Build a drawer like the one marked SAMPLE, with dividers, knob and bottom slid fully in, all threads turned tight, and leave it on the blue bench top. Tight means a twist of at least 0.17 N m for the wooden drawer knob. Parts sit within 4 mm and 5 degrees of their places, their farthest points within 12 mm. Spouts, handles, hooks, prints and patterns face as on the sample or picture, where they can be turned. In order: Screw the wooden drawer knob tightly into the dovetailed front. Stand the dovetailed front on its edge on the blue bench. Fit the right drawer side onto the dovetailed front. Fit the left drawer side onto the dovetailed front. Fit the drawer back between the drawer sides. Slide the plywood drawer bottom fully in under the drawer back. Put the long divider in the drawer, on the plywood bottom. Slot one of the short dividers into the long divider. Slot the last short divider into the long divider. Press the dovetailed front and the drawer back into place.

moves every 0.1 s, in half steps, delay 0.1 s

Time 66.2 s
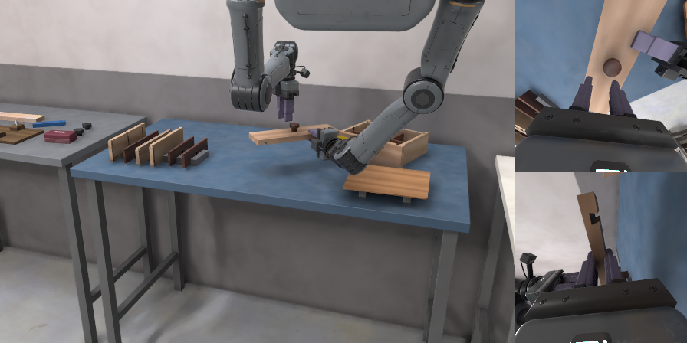C522 R546637669466501594500600499018e603577573 L523624670500600500546500411033e496580584

Re488492514
Re490492514 L496500501
R501500502497500499500 L475502502500514500500
R501500502493500498500 L453504503500530500500
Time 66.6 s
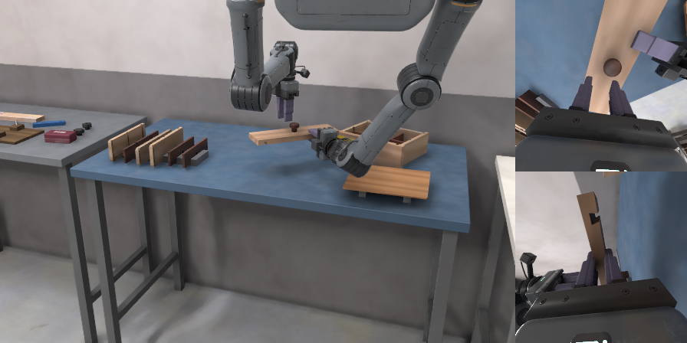C522 R546637669466501594500600499018e602576576 L522624670500600500544500410033e495580584

R504504499484500497500 L442506504500536500500
R506508498479500492500 L441506504500536500500
R508508498474502492500 L441506504500536500500
R505508496468504491500 L440506503500536500500
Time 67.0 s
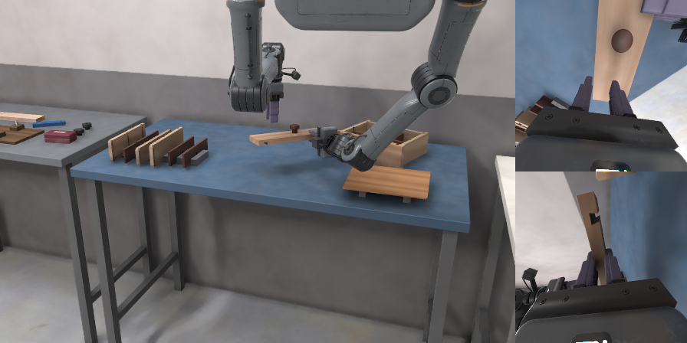C522 R547638669468516593505599485018e617575580 L509625671500600500519500402033e495581582

R505510496465504490500 L440506503500536500500
R508510498467506490500e542484520 L441506504500536500500
R507508496468508491500 L440506503500536500500
R507508496468508491500 L438506503500536500500
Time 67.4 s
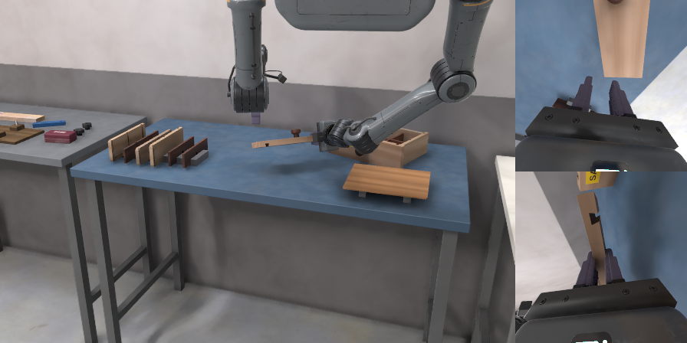C522 R548641668474542587512591460018e627572584 L496627671500600500490500400033e495581582

R509508495468510493500 L441508504500538500500
R509508495468512493500 L441508504500536500500
R508508493467512494500 L440506503500536500500
R508508491467512496500 L441506504501536502500
